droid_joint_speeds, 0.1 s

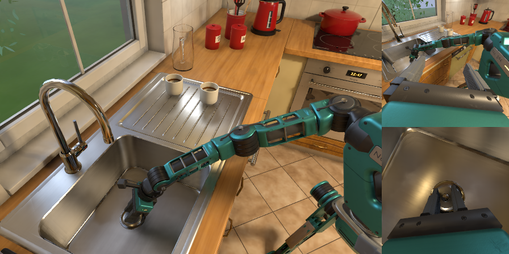R joints 70 19 -74 22 -115 44 16, 723 -340 745, 53 -10 -84, -18 -98 0, 29. L joints 59 44 -14 117 -57 80 -27, 350 109 1171, -2 -95 -32, -99 7 -14, 94. Torso joints 123. Camera 715 155 1557, -30 -69 -66, -93 38 2

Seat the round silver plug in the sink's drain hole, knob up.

[0.00, 0.00, 0.00, -0.01, 0.01, 0.00, -0.01, 0.58, 0.00, 0.00, -0.01, 0.00, 0.00, 0.00, 0.00, 0.00, 0.001]
